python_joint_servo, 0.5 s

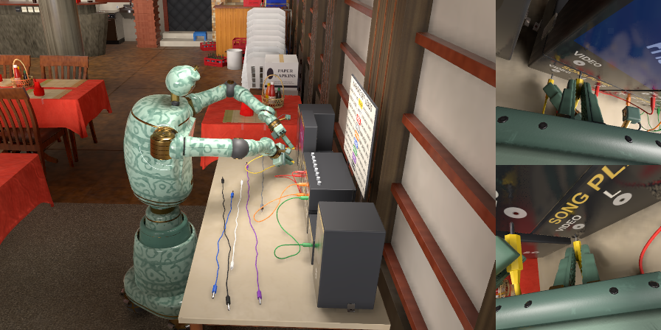R joints 96 -9 -110 61 -146 38 -71, 642 184 66, 62 50 -60, 0 -77 -64, 11. L joints 117 49 -116 102 -117 35 -112, 644 184 151, 61 -39 -68, 0 -87 50, 10. Torso joints 248. Base. Camera 503 -1852 1013, -4 90 -43, 100 4 0
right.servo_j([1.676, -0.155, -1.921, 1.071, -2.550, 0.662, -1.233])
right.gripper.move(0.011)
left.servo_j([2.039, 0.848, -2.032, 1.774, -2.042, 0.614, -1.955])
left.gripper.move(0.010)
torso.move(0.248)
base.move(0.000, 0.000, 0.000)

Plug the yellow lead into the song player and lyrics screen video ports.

right.servo_j([1.669, -0.147, -1.923, 1.069, -2.560, 0.660, -1.225])
right.gripper.move(0.000)
left.servo_j([2.032, 0.848, -2.034, 1.746, -1.992, 0.594, -2.010])
left.gripper.move(0.000)
